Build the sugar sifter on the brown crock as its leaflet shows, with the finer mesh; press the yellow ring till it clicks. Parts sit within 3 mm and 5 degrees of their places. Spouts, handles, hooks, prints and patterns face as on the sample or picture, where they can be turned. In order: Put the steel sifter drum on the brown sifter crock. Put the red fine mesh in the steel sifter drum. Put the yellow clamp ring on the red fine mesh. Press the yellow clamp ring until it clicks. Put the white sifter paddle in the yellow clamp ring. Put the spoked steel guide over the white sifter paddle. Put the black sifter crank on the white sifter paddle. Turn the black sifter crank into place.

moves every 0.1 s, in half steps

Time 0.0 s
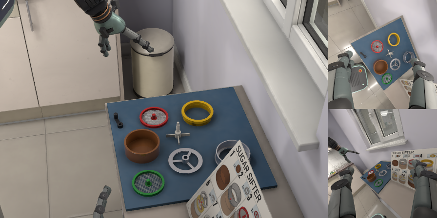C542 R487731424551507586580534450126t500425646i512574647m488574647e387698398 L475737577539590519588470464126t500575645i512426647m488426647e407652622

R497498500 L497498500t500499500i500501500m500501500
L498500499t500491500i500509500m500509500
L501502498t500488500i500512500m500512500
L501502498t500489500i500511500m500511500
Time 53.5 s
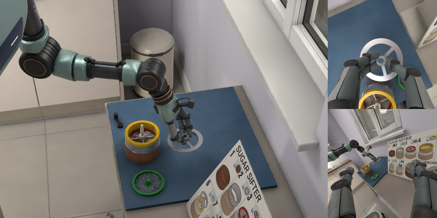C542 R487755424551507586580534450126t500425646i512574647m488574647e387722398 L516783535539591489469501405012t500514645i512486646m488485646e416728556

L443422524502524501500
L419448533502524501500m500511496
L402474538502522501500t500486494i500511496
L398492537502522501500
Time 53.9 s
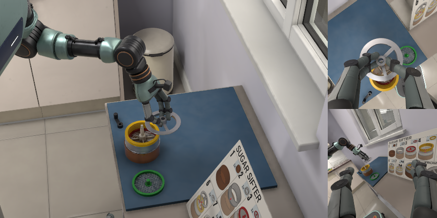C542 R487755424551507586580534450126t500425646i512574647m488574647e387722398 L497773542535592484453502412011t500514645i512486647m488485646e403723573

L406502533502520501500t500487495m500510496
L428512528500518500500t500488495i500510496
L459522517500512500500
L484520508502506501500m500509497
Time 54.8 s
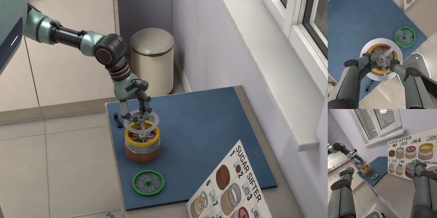C542 R487755424551507586580534450126t500425646i512574647m488574647e387722398 L484778547533592481443503418012t500514645i512486646m488485647e392714587

L502510494501506506500
L501512496
L498512499
L497518500
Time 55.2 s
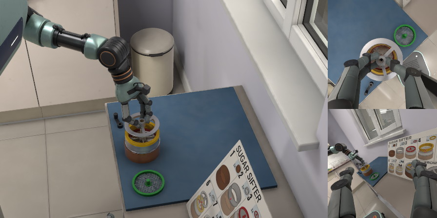C542 R487755424551507586580534450126t500425646i512574647m488574647e387722398 L485781546530593480441502419012t500514645i512486646m488485647e393716584

L497522500
L499518502t500489496
L500510500
L498508499
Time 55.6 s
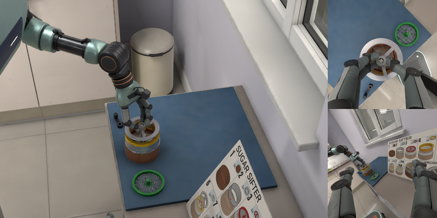C542 R487755424551507586580534450126t500425646i512574647m488574647e387722398 L485785546530593480441502420012t500514646i512486646m488485646e393717582

L497512500
L497512500
L497508500i500508497m500508497
L494504501
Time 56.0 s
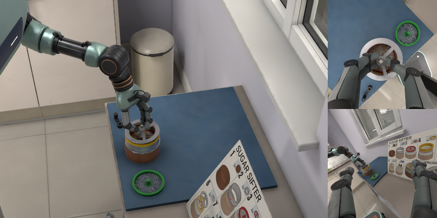C542 R487755424551507586580534450126t500425646i512574647m488574647e387722398 L485787546530593480441502419012t500514646i512486646m488485646e392718580

L493502499
hold
hold
L499500502
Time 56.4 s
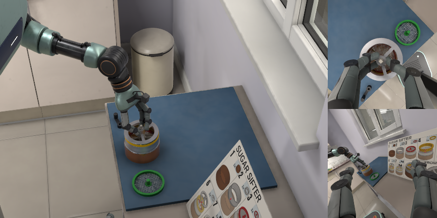C542 R487755424551507586580534450126t500425646i512574647m488574647e387722398 L484788546530593480441502419012t500514646i512486646m488485646e392718580

L502502501
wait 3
Lt500494498i500504499m500504499
Lt500501500i500501500m500501500
Lt500502500i500499500m500499500
Lt500503500i500497500m500497500
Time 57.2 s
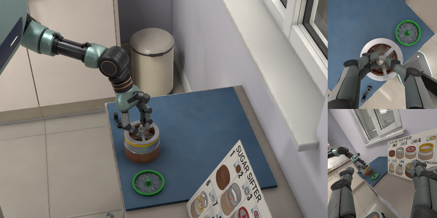C542 R487755424551507586580534450126t500425646i512574647m488574647e387722398 L484788546530593480441502419015t500516646i512484647m488484647e392718580

Lt500503500i500496500m500496500
Lt500508500i500492500m500491500
Lt500510500i500490500m500490500
Li500492500m500493500
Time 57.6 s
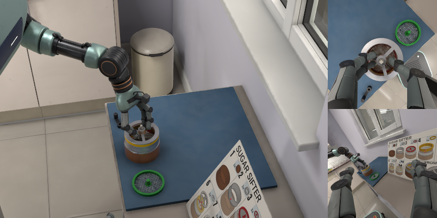C542 R487755424551507586580534450126t500425646i512574647m488574647e387722398 L484788546530593480441502420032t500525646i512476647m488475647e392718580

hold
hold
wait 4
L496492502
L495482504
